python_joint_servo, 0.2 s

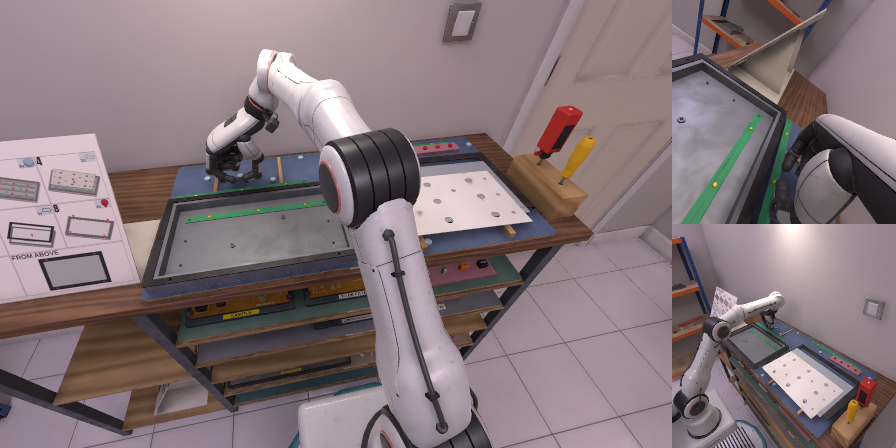R joints -12 35 63 11 87 -107, 688 264 49, 1 0 -100, 9 100 0, 3, tips 24 49 155, 25 85 157, 9 62 105, -14 57 94, -30 55 85. Torso joints 320. Base. Head -11 46. Camera 21 141 538, 68 -14 -72, -20 -98 0
arm.servo_j([-0.201, 0.609, 1.098, 0.197, 1.521, -1.866])
arm.gripper.move(0.003)
arm.move_thumb(0.024, 0.049, 0.155)
arm.move_index(0.025, 0.085, 0.157)
arm.move_middle(0.009, 0.062, 0.105)
arm.move_ring(-0.014, 0.057, 0.094)
arm.move_little(-0.030, 0.055, 0.085)
torso.move(0.320)
base.move(0.000, 0.000, 0.000)
head.move(-0.200, 0.801)

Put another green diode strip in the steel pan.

arm.servo_j([-0.201, 0.636, 1.067, 0.188, 1.550, -1.900])
arm.gripper.move(0.004)
arm.move_thumb(0.024, 0.048, 0.155)
arm.move_index(0.025, 0.084, 0.157)
arm.move_middle(0.009, 0.061, 0.105)
arm.move_ring(-0.015, 0.057, 0.094)
